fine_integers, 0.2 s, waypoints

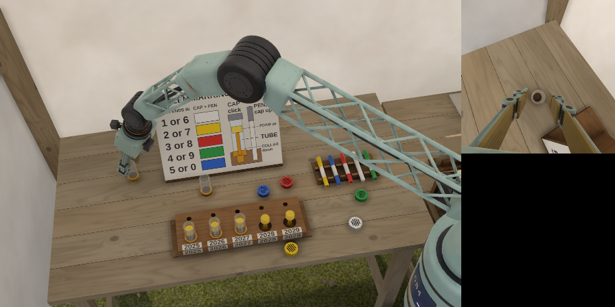R 924 -642 79, 28 -20 -94, -58 -81 0, 56. Base. Camera 656 580 1540, -4 -64 -77, -99 14 -6
92380,-64249,7888,28521,-9192,4981,5554,0,0,0

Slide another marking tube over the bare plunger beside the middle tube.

92360,-64233,7585,28524,-9193,4969,2652,9,1,0
